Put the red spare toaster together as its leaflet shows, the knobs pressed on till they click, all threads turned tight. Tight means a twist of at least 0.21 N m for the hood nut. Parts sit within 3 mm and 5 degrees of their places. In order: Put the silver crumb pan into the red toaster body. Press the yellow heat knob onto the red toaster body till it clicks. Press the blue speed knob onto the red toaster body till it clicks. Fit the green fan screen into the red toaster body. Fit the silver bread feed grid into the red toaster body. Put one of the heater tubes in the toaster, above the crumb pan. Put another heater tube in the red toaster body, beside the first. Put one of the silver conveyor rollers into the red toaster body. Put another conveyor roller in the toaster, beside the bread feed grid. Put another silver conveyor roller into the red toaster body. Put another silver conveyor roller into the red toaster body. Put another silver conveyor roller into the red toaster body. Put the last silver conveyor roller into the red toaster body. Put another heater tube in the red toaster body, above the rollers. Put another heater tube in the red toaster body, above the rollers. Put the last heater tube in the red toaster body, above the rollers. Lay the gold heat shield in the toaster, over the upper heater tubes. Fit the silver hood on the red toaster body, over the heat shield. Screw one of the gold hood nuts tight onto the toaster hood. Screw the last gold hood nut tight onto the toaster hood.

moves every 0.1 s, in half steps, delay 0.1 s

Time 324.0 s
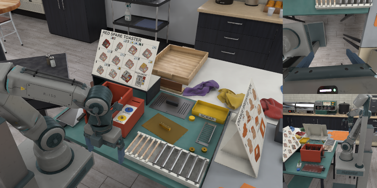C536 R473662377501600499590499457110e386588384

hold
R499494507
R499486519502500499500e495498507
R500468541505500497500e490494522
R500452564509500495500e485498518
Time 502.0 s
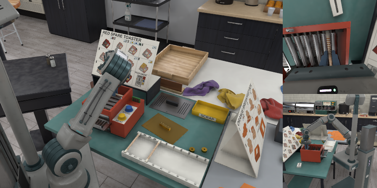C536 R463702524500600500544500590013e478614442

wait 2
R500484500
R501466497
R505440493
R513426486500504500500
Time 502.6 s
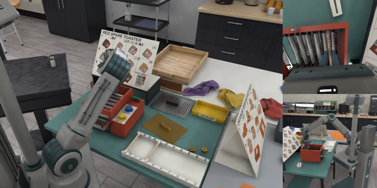C536 R463696523500600500544500590013e477611439

R531434469500518500500
R546454451500532500505
R560470436500540500500
R564476431500540500500
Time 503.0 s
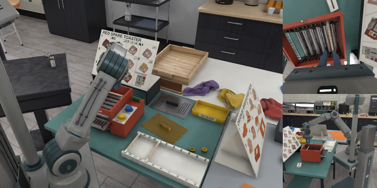C536 R472685514500600501560499580018e476603429

R563486429500540500500e500468436
R561494429500542500500e499472441
R555506427498542501500e494474446
R551516427500540500500e490476450
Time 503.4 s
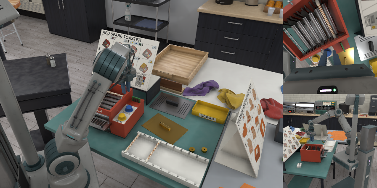C536 R484684500500600501580499559018e475597416

R547528425500540500500
R544538424500540500500
R541544423498540501500
R540548424498540501500
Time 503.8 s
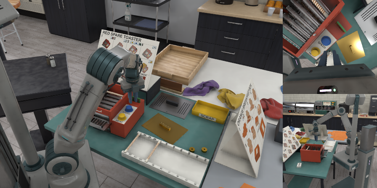C536 R493691485500600501594500535018e473593407

R540548424500542500500
R540550424499542498500
R539550423499540498500
R539550423500540500500
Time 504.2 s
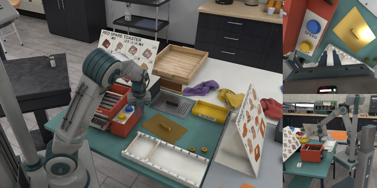C536 R501701469501600500600499506018e472591403

R539548423500540500500
R540548424500542500500
R540550424500542500500
R540550424500540500500
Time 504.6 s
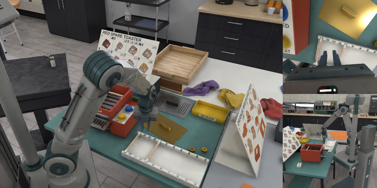C536 R509711453500600500597500477018e474592399

R537546428500538500500
R532542436499534498500
R523530452499526498500e517510486
R514520469500516500500
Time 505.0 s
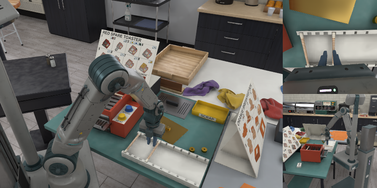C536 R516720440501600500589499455018e478594396

R508508486
hold
hold
R500500500
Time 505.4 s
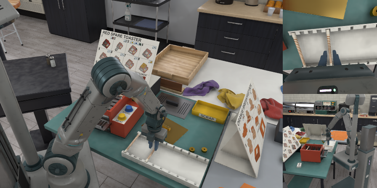C536 R517721439500600500588500452018e479595395

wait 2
R500508500
R500516500
R500522500
R499524498
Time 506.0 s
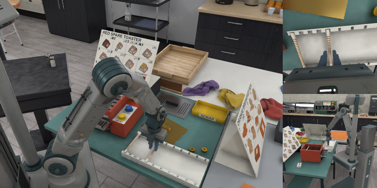C536 R517723439500600500588500452018e481596396

R499524498
R500520500
R500512500
hold
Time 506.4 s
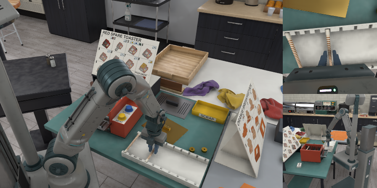C536 R517728439500600500588500452018e484598397

hold
R500498500500500500489
hold
R500500500
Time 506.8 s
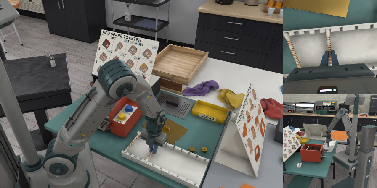C536 R517728438500600500588500452009e484598397

hold
R500500500500500500497
hold
R500500500500500500497
R500500500500500500497
R500500500500500500497
R500496500500500500497
R500486500500500500497
R498470501500500500497
R491448508500494500497
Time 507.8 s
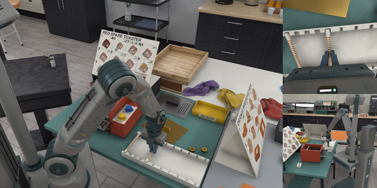C536 R517726439500600500588500452009e482597396

R478434517500488500497
R460434530500476500497
R445442541500466500497
R437448547500462500497
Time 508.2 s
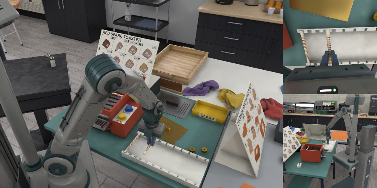C536 R510712444501600500594499466009e471590395

R435450548500462500497
R435450548498460501497
R436448550498460501497
R436448550500460500497
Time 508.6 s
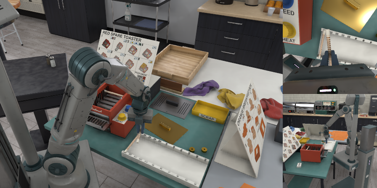C536 R498703453501600500599499490009e461586396

R436450550501462502500
R435450548501462502497
R436448550498460501500
R436448550498460501497
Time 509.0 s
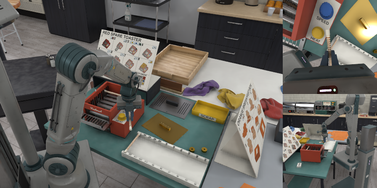C536 R485692463501600500599499517009e452583397

R436450550500462500497
R439452551501462502500
R440456553500462500497e505502509
R447466560498460501500e531508517
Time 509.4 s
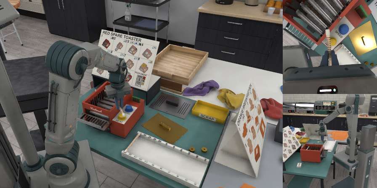C536 R472682474501600500590499544009e449583399

R453476566500460500497e545516530
R457488573501460502500
R462496579501462502497
R468504585500462500500
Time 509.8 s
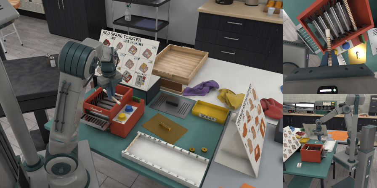C536 R462678487501600500574499567009e460587407

R472512588500462500500
R475516581500464500500
R480520566502468499500
R487534542502474499500
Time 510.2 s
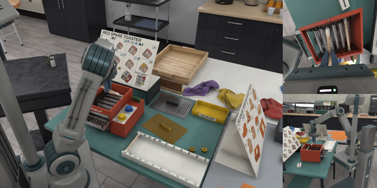C536 R457680505501600499555500584009e469596423

R495546519502480499500
R500546504501488502500
R500532500
R499516498500500500497
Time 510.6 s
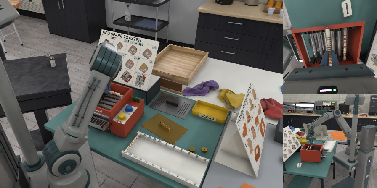C536 R456689508501600500544500590009e472600427

hold
hold
hold
hold
R500502500
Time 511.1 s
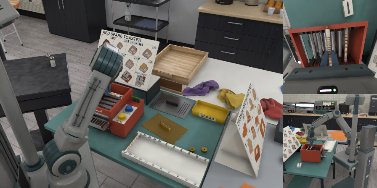C536 R455690508501600500544500590009e472600427

R501506497
R502508496501498502500
R502508499
R500508500
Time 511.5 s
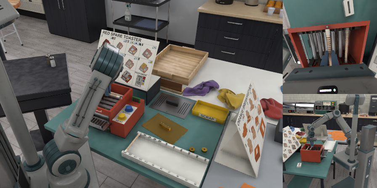C536 R456692508500600500544500590009e472600427

R500510500
R500508500
hold
hold
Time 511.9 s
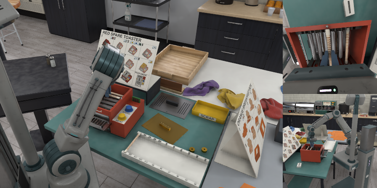C536 R456693508500600500544500590009e473601428

hold
R499510498
R499522498
R500534500
R500536500
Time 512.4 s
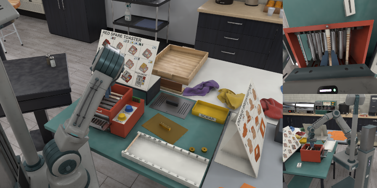C536 R456696508500600500544500590009e474602429

R500532500
R500524500502500499510
R500514500502500499504
hold
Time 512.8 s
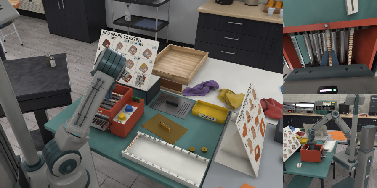C536 R456702508500600501543499590017e474603431

hold
hold
hold
R501484497
R501466497
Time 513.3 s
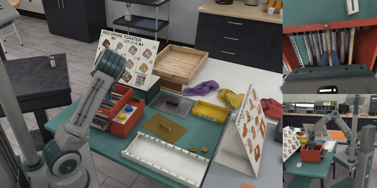C536 R456702508501600501544499590013e474603430

R503440494500502500500e493482476
R510426485498504501500
R522430469497516502500
R532446452495530503505
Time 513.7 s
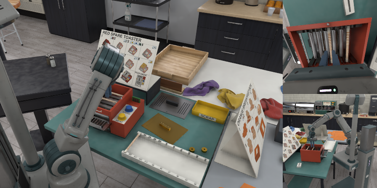C536 R458688505500600500548500588013e472598423

R541460439495540503500
R545464433495542503500
R545468430493542504500
R545470430494540506500
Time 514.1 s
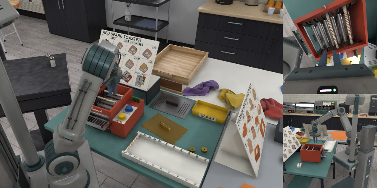C536 R467681492497600497570504571018e467591411

R545476433494540506500
R542482437496540505500
R540496440497540506500
R537506444497540506500
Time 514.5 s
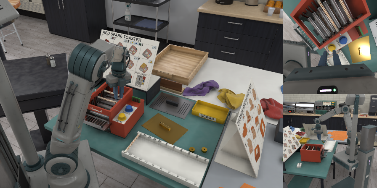C536 R475677479492600496587509548018e460586401

R534516446497540506500
R531526453497540506500e498496480
R527538455497540506500e509500483
R525550458499540505500
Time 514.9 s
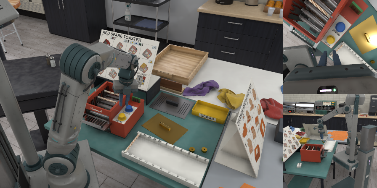C536 R482682469486599497597514521018e459585397

R523560464499540505500
R520570466499542507500
R519576469501542506500
R517580469501540506500
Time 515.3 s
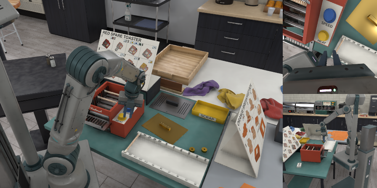C536 R486696461481598502598519492018e465587396

R515580470501540506500
R516582472501540506500
R516578472503538505500
R516572475502536503500
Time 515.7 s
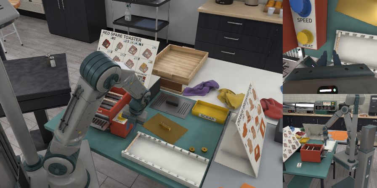C536 R489713456478597509591524466018e474592396

R513554479502528503500
R506534487501518502500
R503516494
hold
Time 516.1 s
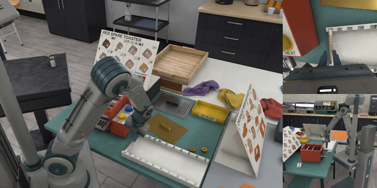C536 R491721453478597513585525454018e480595396

R500500500500500500500
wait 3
R500508500
R500516500
R500522500
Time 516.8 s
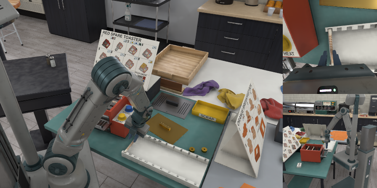C536 R491722453478597513585525454018e481596396

R501522502
R501522502
R501520502
R500512500
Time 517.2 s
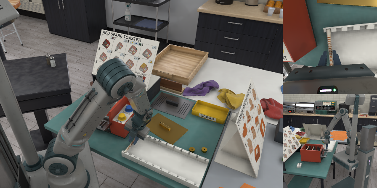C536 R491727453478597513585526454018e484598398

hold
hold
R500500500500500500489
hold
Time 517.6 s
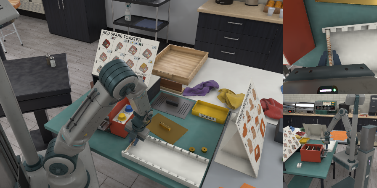C536 R491728453478597513585525454017e485598398

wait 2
R500500500500500500497
R500500500500500500497
R500500500500500500497
R500500500500500500497
R500500500500500500497
R500498500500500500497
R500486500500500500497
R500470500500500500497
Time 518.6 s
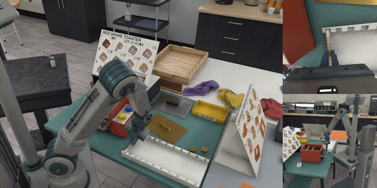C536 R491727453478597513585525454009e484598398

R497450502500496500497
R494436506499490498497
R487434510498480497497
R481438515498470497497
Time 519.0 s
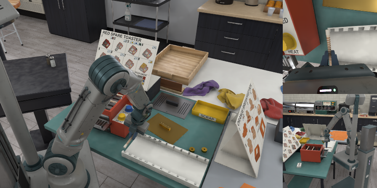C536 R490715454478597510588524460009e475592396

R479440516500462496497e462480494
R479440516499460494497e463482496
R478442517499462494497e461484499
R477444520497462495497
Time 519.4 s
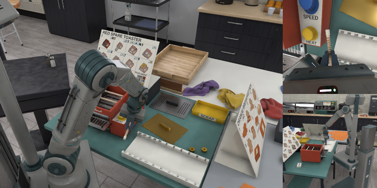C536 R486703458481598504597520484009e467588395

R477446520499462494497
R476450523499462494497
R473456525500462496497
R470460529500462496500
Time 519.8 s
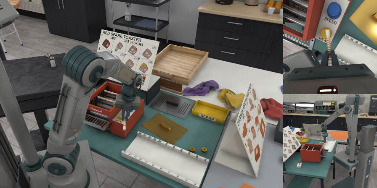C536 R480692462485599498598515511009e460585396

R467466528501462495497
R467472530501462495500
R464478534501462495497
R464482537503462494497
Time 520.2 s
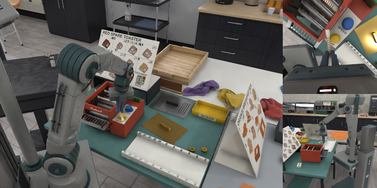C536 R474686469489599496592511537009e456585398

R459486537503462494497
R456492539504462495497
R456498544502462496500
R454502545504462495497
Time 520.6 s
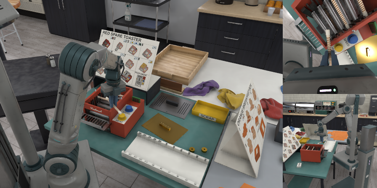C536 R465685477495600496579507560009e457585401

R452502546504462495497
R452502546505462497497
R453502547505462497497
R454504545505462497497
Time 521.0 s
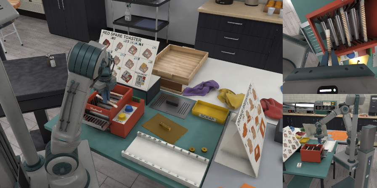C536 R455685486498600498560503580009e461588408

R459510537505466497497
R468516530505474497497e520516530
R483522519503484498500
R492522507
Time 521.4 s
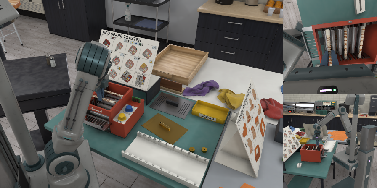C536 R448688493501600501544499590009e465591414

R498516501
hold
hold
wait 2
R500500500
